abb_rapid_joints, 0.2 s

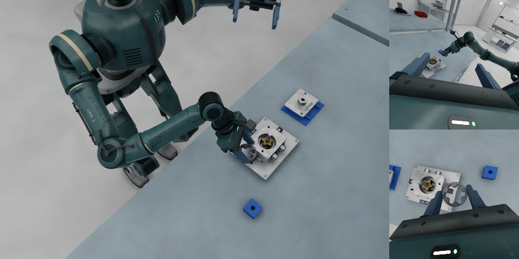R joints 71 19 -56 91 -131 87 32, 592 -34 114, 54 24 -81, 42 -91 1, 57. L joints 19 64 24 129 -65 63 -5, 378 230 316, 54 -82 -21, -82 -56 10, 110. Torso joints 327. Base. Camera 774 -471 928, -36 40 -84, 73 68 1
T_ROB_R: MoveAbsJ [70.5,19.1,-55.8,91.3,-131.3,86.6,32.5], vmax, fine, tool0;
T_ROB_R: g_MoveTo 57.2;
T_ROB_L: MoveAbsJ [19.2,64.2,24.4,128.9,-65.3,63.2,-5.3], vmax, fine, tool0;
T_ROB_L: g_MoveTo 110.0;
Set_torso [326.9];
Set_base [0.0,0.0,0.0];

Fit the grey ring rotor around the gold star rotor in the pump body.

T_ROB_R: MoveAbsJ [73.6,11.9,-57.1,83.8,-129.4,84.3,27.7], vmax, fine, tool0;
T_ROB_R: g_MoveTo 47.2;
T_ROB_L: MoveAbsJ [19.1,64.1,24.4,128.9,-65.3,63.2,-5.4], vmax, fine, tool0;
Set_base [0.1,0.0,0.0];
